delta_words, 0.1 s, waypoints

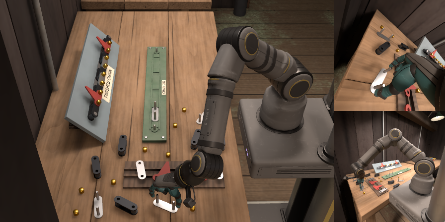R -2 951 682, 0 100 0, -90 0 44, 45, tips 13 0 104, 13 78 105, 5 36 62. Base. Camera 984, 0 67 74, 100 0 0

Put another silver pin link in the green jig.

R down 3 tipaway 0 open 1t500500500i500500500m500500500 B500500500
